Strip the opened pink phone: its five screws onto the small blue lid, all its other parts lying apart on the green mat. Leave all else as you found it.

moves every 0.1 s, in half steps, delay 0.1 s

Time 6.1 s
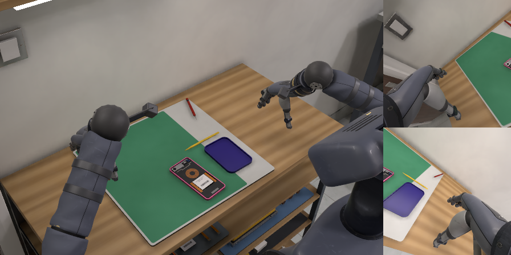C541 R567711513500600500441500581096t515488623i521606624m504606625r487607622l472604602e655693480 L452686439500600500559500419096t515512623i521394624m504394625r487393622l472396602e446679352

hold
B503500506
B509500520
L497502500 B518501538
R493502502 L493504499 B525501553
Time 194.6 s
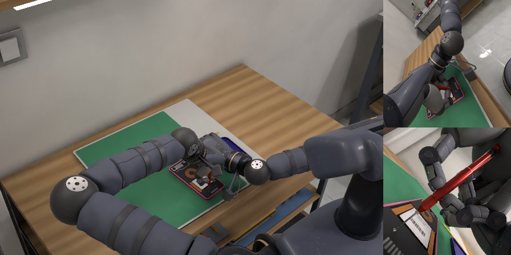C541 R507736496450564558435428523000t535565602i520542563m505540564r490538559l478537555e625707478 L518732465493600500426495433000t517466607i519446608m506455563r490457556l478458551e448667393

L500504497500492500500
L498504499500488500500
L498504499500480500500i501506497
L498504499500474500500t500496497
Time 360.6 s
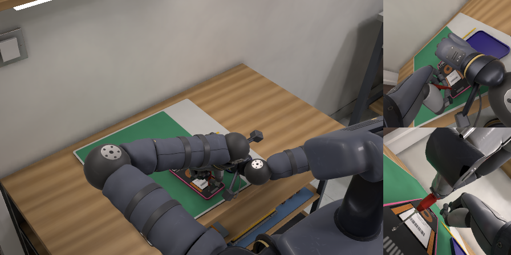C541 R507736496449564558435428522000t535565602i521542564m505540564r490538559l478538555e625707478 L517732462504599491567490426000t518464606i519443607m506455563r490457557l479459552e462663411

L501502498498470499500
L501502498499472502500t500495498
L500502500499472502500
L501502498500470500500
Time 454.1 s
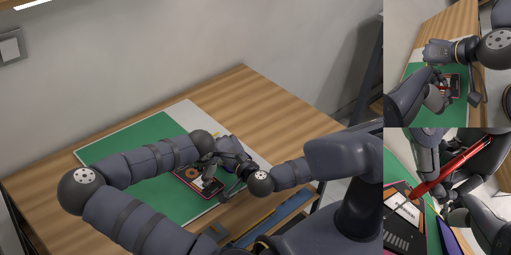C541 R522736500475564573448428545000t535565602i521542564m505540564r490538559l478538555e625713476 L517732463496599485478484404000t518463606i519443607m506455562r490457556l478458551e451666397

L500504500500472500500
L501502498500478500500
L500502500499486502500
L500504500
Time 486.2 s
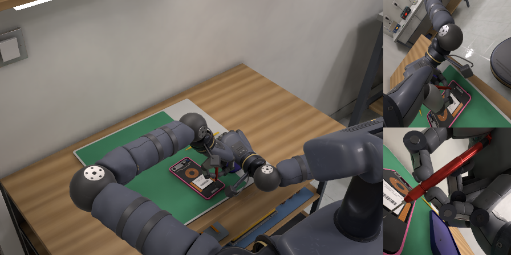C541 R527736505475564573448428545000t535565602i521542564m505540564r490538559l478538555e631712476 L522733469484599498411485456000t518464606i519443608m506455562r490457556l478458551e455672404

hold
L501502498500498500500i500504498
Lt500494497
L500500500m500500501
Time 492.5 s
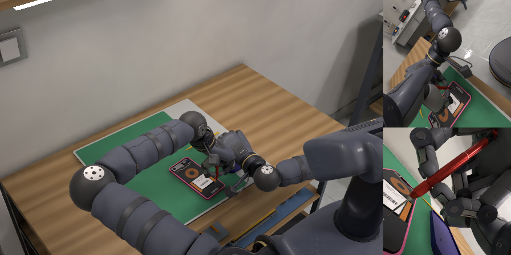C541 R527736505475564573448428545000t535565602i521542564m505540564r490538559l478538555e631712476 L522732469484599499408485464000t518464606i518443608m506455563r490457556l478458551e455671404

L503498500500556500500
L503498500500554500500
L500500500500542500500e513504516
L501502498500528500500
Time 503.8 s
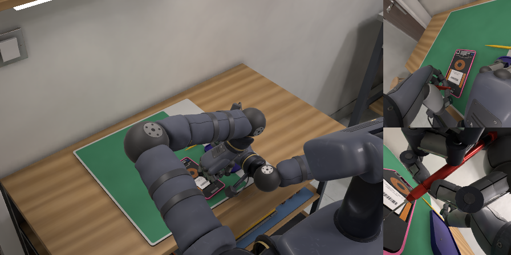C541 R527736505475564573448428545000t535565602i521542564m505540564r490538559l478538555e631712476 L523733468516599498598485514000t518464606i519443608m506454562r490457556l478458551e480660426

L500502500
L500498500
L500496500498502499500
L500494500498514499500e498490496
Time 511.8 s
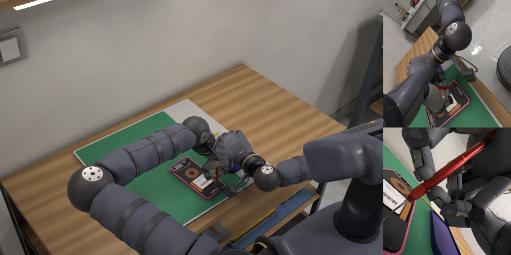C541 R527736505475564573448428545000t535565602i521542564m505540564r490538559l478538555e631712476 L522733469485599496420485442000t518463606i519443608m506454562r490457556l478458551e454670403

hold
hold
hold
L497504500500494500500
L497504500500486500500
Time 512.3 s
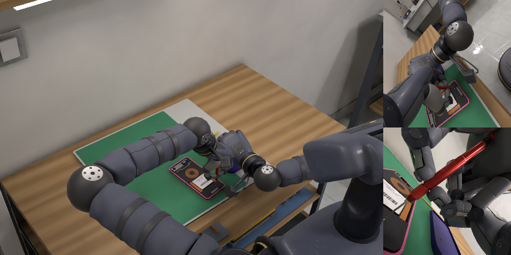C541 R527736505475564573448428545000t535565602i521542564m505540564r490538559l478538555e631712476 L522733469485599496421485440000t518463606i519443608m506454562r490457556l478458551e454670403

L497504500499478502500
L498504499499472502500
L498504499500468500500
L497504500500468500500e503488503
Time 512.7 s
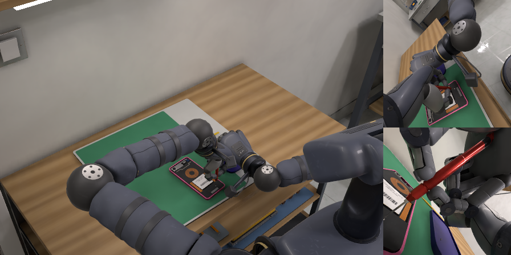C541 R527736505475564573448428545000t535565602i521542564m505540564r490538559l478538555e631712476 L522733469485599493431485429000t518463606i519443608m506454562r490457556l478458551e454668403

L497504500500468500500
L498504499500468500500
L498504499499468502500
L499504502499468502500
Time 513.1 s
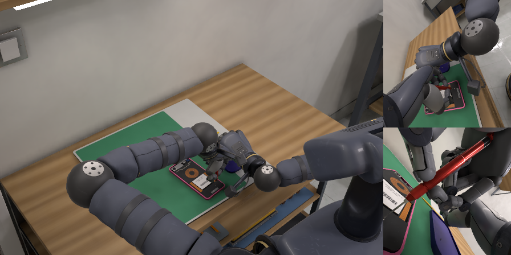C541 R527736505475564573448428545000t535565602i521542564m505540564r490538559l478538555e631712476 L522733469488599490450485415000t518463606i519443608m506454562r490457556l478458551e454666403

L498504499500468500500e509488508
L498504499500468500500
L498504499499466502500
L500504500499466502500
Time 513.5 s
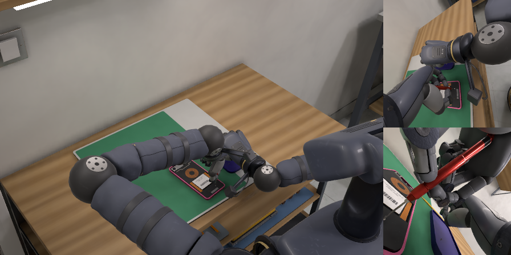C541 R527736505475564573448428545000t535565602i521542564m505540564r490538559l478538555e631712476 L522733468491599487472485405000t518464606i519443608m506454562r490457556l478458551e456664404

L500504500500468500500
L498504499500468500500
L498504499499468502500
L500504500499468502500
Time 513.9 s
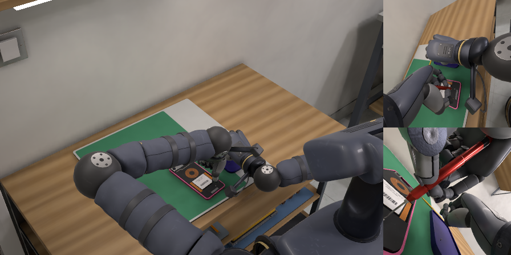C541 R527736505475564573448428545000t535565602i521542564m505540564r490538559l478538555e631712476 L522733468494599485496485401000t518464606i519443608m506454562r490457556l478458551e458664406

L500504500500468500500
L498504499500468500500
L500504497499468502500
L500504500499468502500e520490519
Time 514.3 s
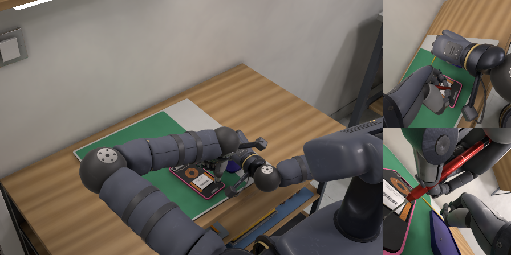C541 R527736505475564573448428545000t535565602i521542564m505540564r490538559l478538555e631712476 L522733468498599484520485403000t518464606i519443608m506454562r490457556l478458551e460663409

L500504500499468502500
L500504497500468500500
L501504498500468500500
L500504500499468502500
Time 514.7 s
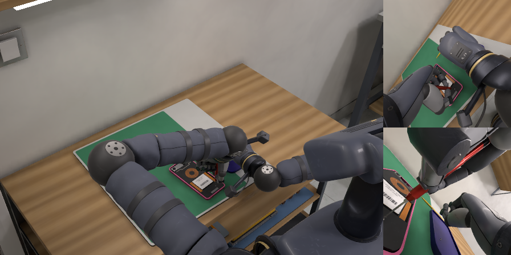C541 R527736505475564573448428545000t535565602i521542564m505540564r490538559l478538555e631712476 L522733468502599484542485411000t518464606i519443608m506454562r490457556l478458551e464662413

L500504500499468502500
L501504498500468500500
L501504498500468500500
L500504500499468502500
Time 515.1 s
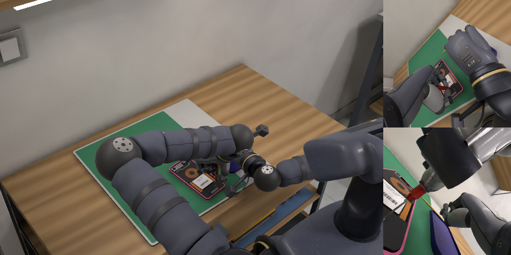C541 R527736505475564573448428545000t535565602i521542564m505540564r490538559l478538555e631712476 L522733468505599485562485423000t518464606i519443608m506454562r490457556l478458551e467662416

L500504500499468502500
L501504498500468500500e517498514
L501504498500466500500
L500504500498468499500
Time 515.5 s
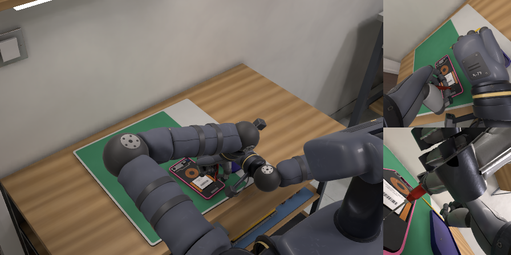C541 R527736505475564573448428545000t535565602i521542564m505540564r490538559l478538555e631712476 L522733467508599487579485440000t518464606i519443608m506454562r490457556l478458551e470662419

L500504500498468499500
L501504498500468500500
L501504498499468502500
L501504498499468502500
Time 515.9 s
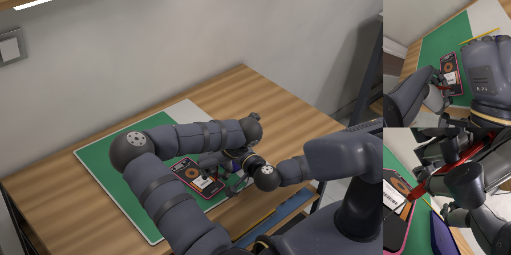C541 R527736505475564573448428545000t535565602i521542564m505540564r490538559l478538555e631712476 L523733467512599489591485461000t518464606i519444608m506454562r490457556l478458551e473663422

L500504500500468500500
L500504500498468499500e515498510
L503504500498468499500e519490511
L503504500500468500500e521482509
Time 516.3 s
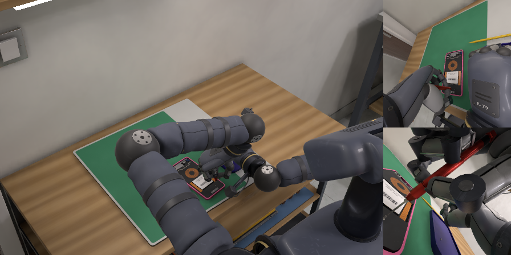C541 R527736505475564573448428545000t535565602i521542564m505540564r490538559l478538555e631712476 L523733467514599492597485484000t518464606i519444608m506454562r490457556l478458551e476664424

L501504498500468500500
L500504500500468500500
L502504501497476500500
L502504501497484500500
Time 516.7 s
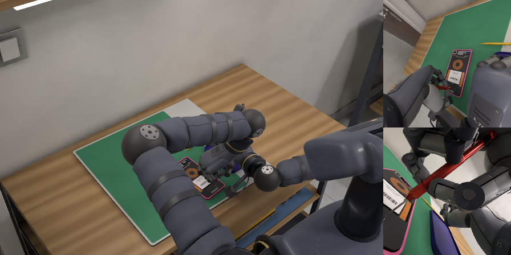C541 R527736505475564573448428545000t535565602i521542564m505540564r490538559l478538555e631712476 L523733467516599496599485507000t518464606i519443608m506454562r490457556l478458551e479662425

L500504500500492500500
hold
hold
hold
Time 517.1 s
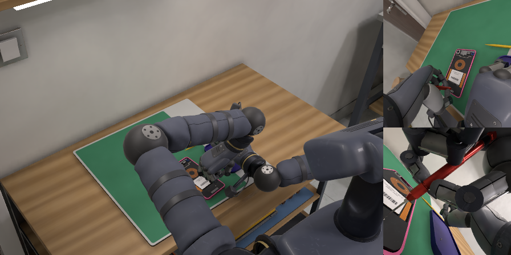C541 R527736505475564573448428545000t535565602i521542564m505540564r490538559l478538555e631712476 L523733467516599497598485514000t518464606i519443608m506454562r490457556l478458551e480662426

hold
hold
L500500500
L500496500500502500500
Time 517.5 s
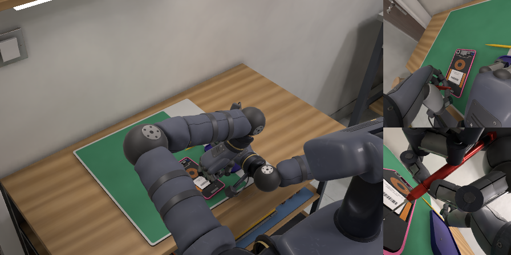C541 R527736505475564573448428545000t535565602i521542564m505540564r490538559l478538555e631712476 L523733467516599497598485514000t518464606i519443608m506454562r490457556l478458551e480662426

L500494500500514500500
L500492500500530500500t501495497i500504498
L500494500500552500500m500501501e487482487
L499496502500572500500
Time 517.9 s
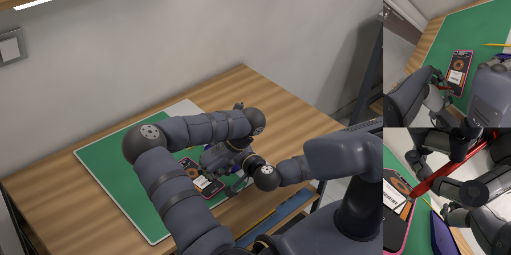C541 R527736505475564573448428545000t535565602i521542564m505540564r490538559l478538555e631712476 L523732467515599495599485503000t518464607i519443608m506454562r490457556l478458551e479661425

L499496502500586500500t501494497
L499498502500594500500e460490467
L499498502500598500500t501493496i501505497
L499500502500598500500
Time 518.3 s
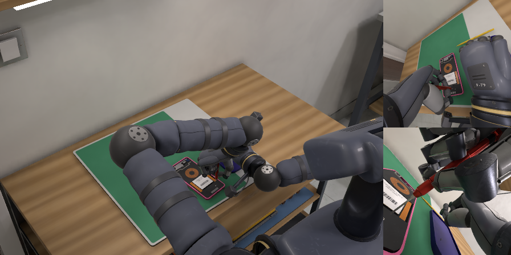C541 R527736505475564573448428545000t535565602i521542564m505540564r490538559l478538555e631712476 L523731468510599487582485445000t518464606i518443608m506455563r490457556l478458551e472658420

L499500502500598500500m501500500e452504455
L499500502500598500500
L500498503500598500500
L502500501500598500500e462514458
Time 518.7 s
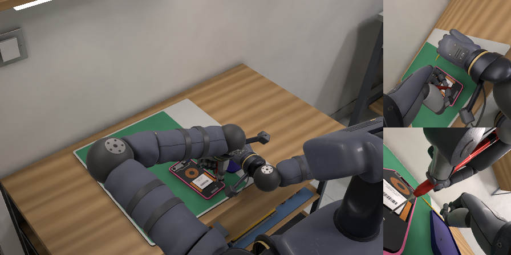C541 R527736505475564573448428545000t535565602i521542564m505540564r490538559l478538555e631712476 L522731468498599484524485404000t519464606i518443608m507455563r490457556l478458551e462659410

L502500501501594498500
L502500501501590498500
L502500501500588500500
L502500501500588500500
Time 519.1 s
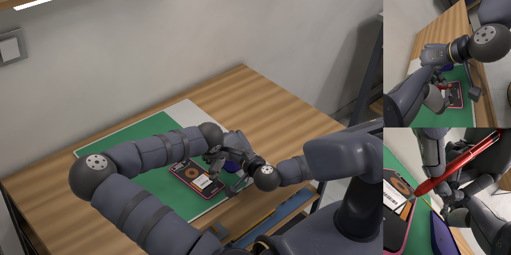C541 R527736505475564573448428545000t535565602i521542564m505540564r490538559l478538555e631712476 L522731468488599489455485412000t519464606i518443608m507455563r490457556l478458551e455663403

L502500501500590500500e496546507
L502500501500594500500
L503502500500592500500
L503500500500582500500
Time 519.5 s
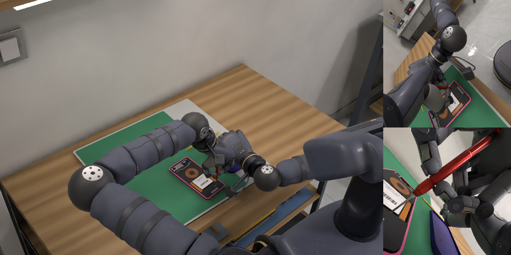C541 R527736505475564573448428545000t535565602i521542564m505540564r490538559l478538555e631712476 L522731469484599499410485459000t519464606i518443608m507455563r490457556l478458551e454672404

L501500498500564500500
L501502498500546500500t499494497
L500504500500528500500t499495498i501504498
hold
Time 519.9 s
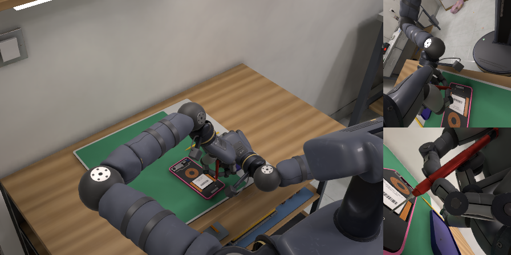C541 R527736505475564573448428545000t535565602i521542564m505540564r490538559l478538555e631712476 L523731469486599507401485507000t519464606i518443608m507455563r490457556l478458551e458677409

L500502500
L501502498
L501504498500496500500
L500502500500492500500
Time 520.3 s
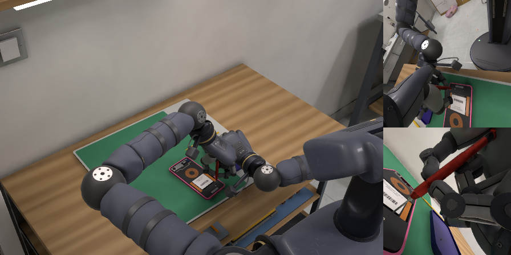C541 R527736505475564573448428545000t535565602i521542564m505540564r490538559l478538555e631712476 L523732469486599508402485512000t518464607i519443608m507455563r490457556l478458551e458678410

L500500500500492500500
L500498500502494501500
L500500500500494500500
L498500499500496500500
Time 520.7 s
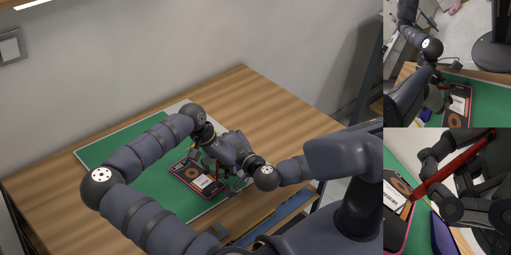C541 R527736505475564573448428545000t535565602i521542564m505540564r490538559l478538555e631712476 L523732469485599507401485507000t518464607i519443608m507455563r490457556l478458551e458678409

hold
hold
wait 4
L500500500500498500500
L500500500500496500500
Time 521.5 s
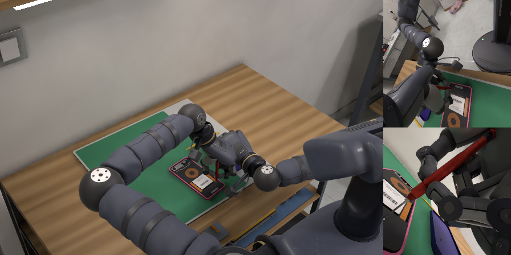C541 R527736505475564573448428545000t535565602i521542564m505540564r490538559l478538555e631712476 L523732469485599507401485505000t518464607i519443608m507455563r490457556l478458551e458678409

L500500500500494500500
L500500500500494500500
L500502500500494500500
L500502500500492500500
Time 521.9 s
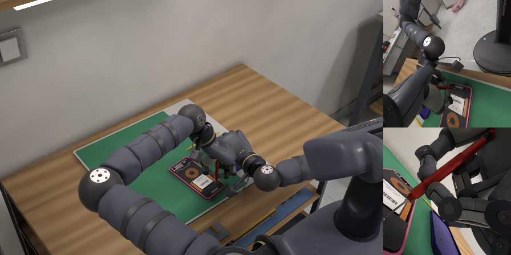C541 R527736505475564573448428545000t535565602i521542564m505540564r490538559l478538555e631712476 L523732469485599506401485501000t518464607i519443608m507455563r490457556l478458551e457678409

L500502500500490500500
L500502500500488500500
L498504499500488500500e495494493
L498504499500486500500
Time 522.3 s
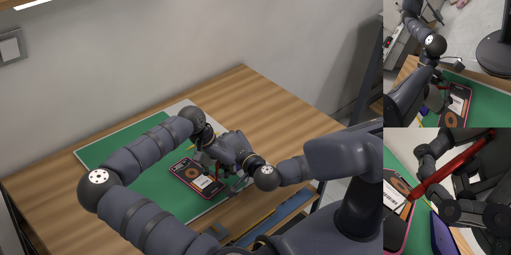C541 R527736505475564573448428545000t535565602i521542564m505540564r490538559l478538555e631712476 L523733469485599505401485493000t518464607i519443608m507455563r490457556l478458551e456677407

L497504500500484500500t501494497
L499504502500482500500t501493496i501505497
L499504502500478500500i501506497
L498504499500474500500
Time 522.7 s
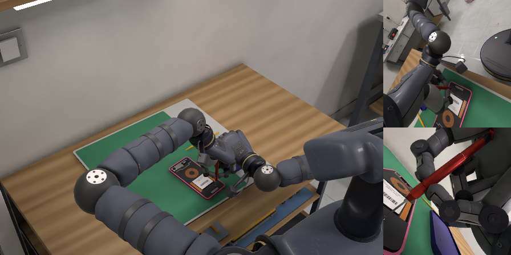C541 R527736505475564573448428545000t535565602i521542564m505540564r490538559l478538555e631712476 L523733469484599503403485483000t518464606i519443608m507455563r490457556l478458551e456676406

L498504499500472500500
L497504500500472500500e495484491
L497504500500472500500
L498504499499472502500
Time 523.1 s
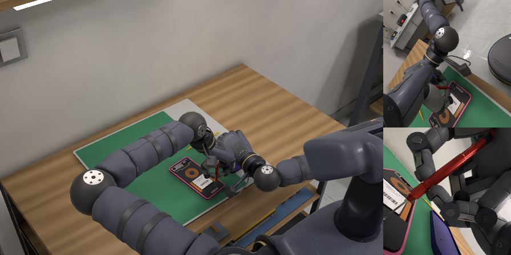C541 R527736505475564573448428545000t535565602i521542564m505540564r490538559l478538555e631712476 L522733469484599500408485463000t518464606i519443607m507455563r490457556l478458551e454674404

L498504499499472502500
L497504500500474500500
L497504500500480500500
L498504499500486500500
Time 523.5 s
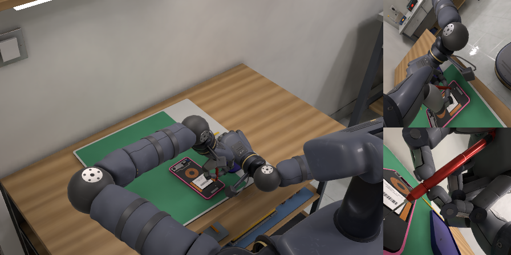C541 R527736505475564573448428545000t535565602i521542564m505540564r490538559l478538555e631712476 L522733469484599497418485445000t518464606i519443607m507455563r490457556l478458551e454672403

hold
hold
hold
hold
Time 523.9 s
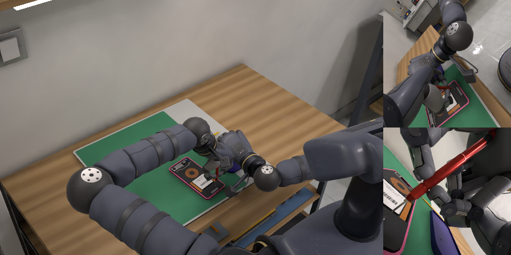C541 R527736505475564573448428545000t535565602i521542564m505540564r490538559l478538555e631712476 L522733469485599496421485440000t518464606i519443607m507455563r490457556l478458551e453671403

L500504500499492502500
L499504502499486502500
L498504499500478500500
L498504499500472500500
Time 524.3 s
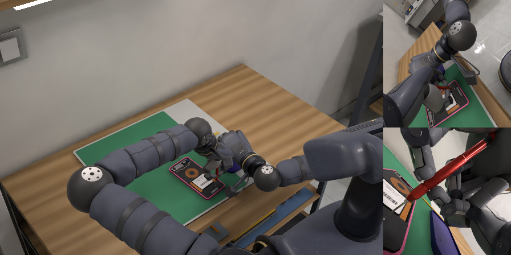C541 R527736505475564573448428545000t535565602i521542564m505540564r490538559l478538555e631712476 L522733469485599494426485435000t518464606i519444607m507455563r490457556l478458551e454670403

L497504500500468500500e501482498
L498504499500468500500
L498504499499468502500
L498504499499468502500
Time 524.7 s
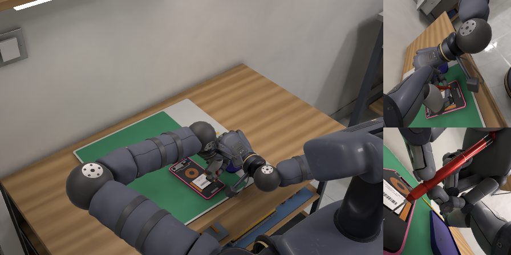C541 R527736505475564573448428545000t535565602i521542564m505540564r490538559l478538555e631712476 L522733469487599491443485419000t518464606i519443607m507455563r490457556l478458551e454667402

L498504499500468500500
L498504499500468500500
L498504499499468502500
L498504499499468502500
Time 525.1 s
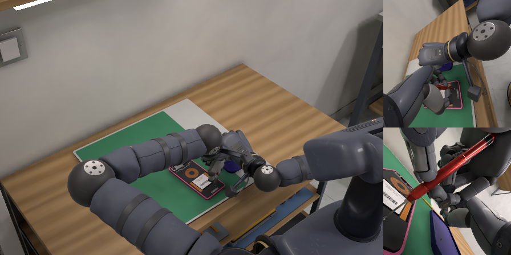C541 R527736505475564573448428545000t535565602i521542564m505540564r490538559l478538555e631712476 L522733468489599488464485408000t518464606i519443607m507455563r490457556l478458551e455666403

L500504500500466500500
L498504499500468500500
L498504499499468502500
L500504500499468502500e513492516
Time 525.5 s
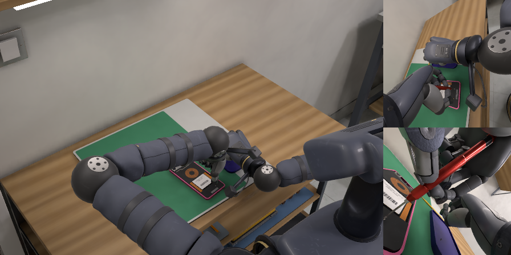C541 R527736505475564573448428545000t535565602i521542564m505540564r490538559l478538555e631712476 L522733468493599486487485402000t518464606i519444607m507455563r490457556l478458551e456666405

L500504500500468500500
L498504499500468500500
L498504499499468502500
L500504500499468502500
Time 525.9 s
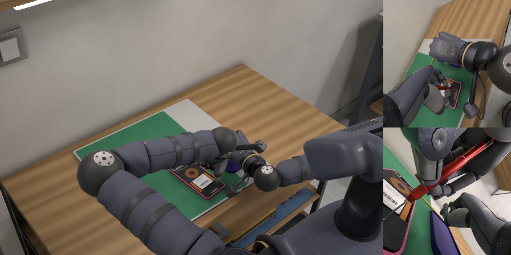C541 R527736505475564573448428545000t535565602i521542564m505540564r490538559l478538555e631712476 L522733468496599485510485402000t518464606i519444607m507455563r490457556l478458551e459665408

L500504500499468502500e519492518
L498504499500466500500
L498504499500466500500
L500504500499468502500
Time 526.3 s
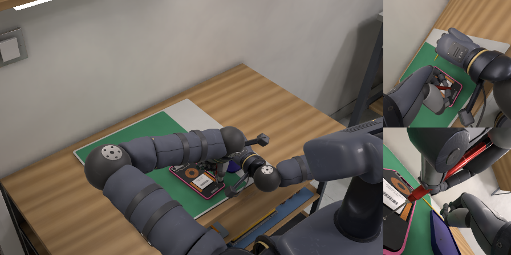C541 R527736505475564573448428545000t535565602i521542564m505540564r490538559l478538555e631712476 L522733468500599484534485407000t518464606i519444607m507455563r490457556l478458551e462663411

L501504498499468502500
L501504498500468500500
L498504499500468500500
L498504499499468502500
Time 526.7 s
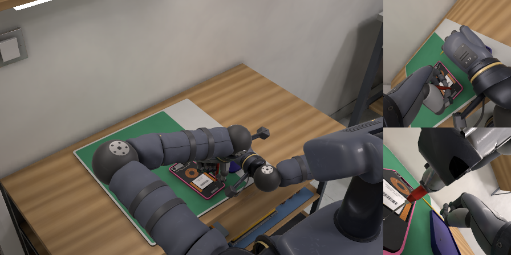C541 R527736505475564573448428545000t535565602i521542564m505540564r490538559l478538555e631712476 L522733468504599485555485418000t518464606i519444607m507455563r490457556l478458551e465664415

L500504500499468502500
L501504498498468499500e518496515
L500504500498468499500
L501504498499468502500
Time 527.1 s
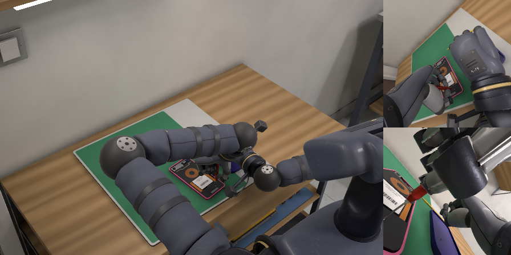C541 R527736505475564573448428545000t535565602i521542564m505540564r490538559l478538555e631712476 L522733468508599486573485433000t518464606i519444607m507455563r490457556l478458551e468663418

L501504498499466502500
L501504498500468500500
L500504500500468500500
L500504500500468500500
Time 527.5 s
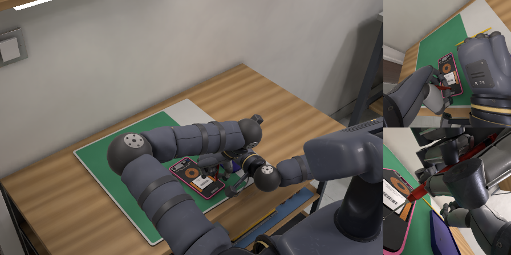C541 R527736505475564573448428545000t535565602i521542564m505540564r490538559l478538555e631712476 L523733468511599488587485453000t518464606i519444607m507455563r490457556l478458551e472664421

L501504498500468500500
L501504498498468499500e517500511
L500504500497468500500e519488511
L501504498499468502500e522482511
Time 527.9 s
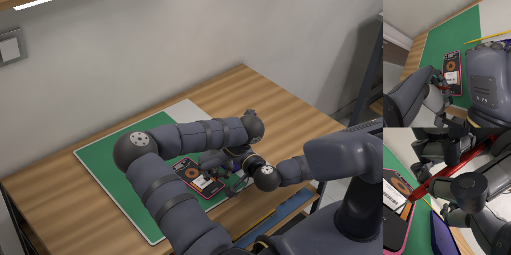C541 R527736505475564573448428545000t535565602i521542564m505540564r490538559l478538555e631712476 L523733468514599491596484475000t518464606i519444607m507455563r490457556l478458551e474665423

L501504498500468500500
L500504500498468499500e519484508
L500504500498468499500e522478508
L503502500500468500500
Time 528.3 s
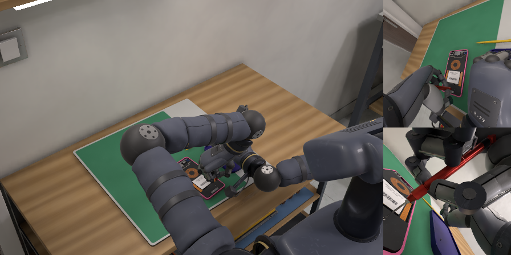C541 R527736505475564573448428545000t535565602i521542564m505540564r490538559l478538555e631712476 L523733468515599494599485498000t518464606i519444607m507455563r490457556l478458551e478661425

L503502500500476500500
L500504500500484500500
hold
hold
